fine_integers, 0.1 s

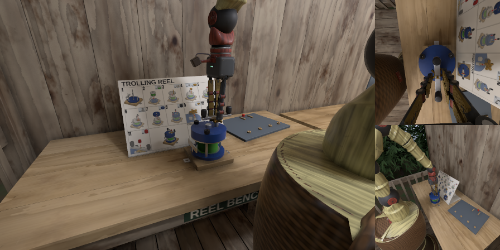R 426 4 172, 0 1 -100, 97 -25 0, 28. Camera 9 408 361, 77 -52 -38, -56 -83 -1
42559,419,17172,-24786,-19189,-161,2758

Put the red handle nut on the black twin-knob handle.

42582,-154,19853,-24181,-19953,-141,2966
